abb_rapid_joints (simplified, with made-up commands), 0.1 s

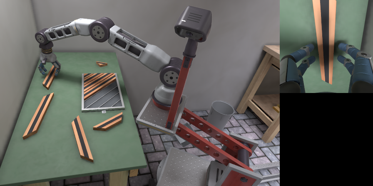R joints -6 64 49 -4 63 -18, 1068 67 39, 7 -5 -100, 90 44 4, 59, tips 18 -38 146, 18 38 146, -18 37 146, -18 -38 146. Torso joints 374. Base. Camera 169 927 767, 24 -77 -59, -92 -37 11
MoveAbsJ [-6.1,64.4,48.9,-3.9,63.3,-18.4], v10, fine, tool0;
g_MoveTo 59.5;
Set_thumb [18.5,-37.7,146.2];
Set_index [18.4,37.8,146.4];
Set_middle [-18.4,37.5,146.3];
Set_ring [-18.4,-37.9,146.4];
Set_torso [374.0];
Set_base [0.0,0.0,0.0];

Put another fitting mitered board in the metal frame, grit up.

MoveAbsJ [-4.4,67.4,41.2,-0.9,70.4,-21.5], v400, fine, tool0;
g_MoveTo 61.4;
Set_thumb [18.5,-38.4,146.2];
Set_index [18.4,38.8,146.4];
Set_middle [-18.4,37.6,146.3];
Set_ring [-18.4,-39.1,146.4];
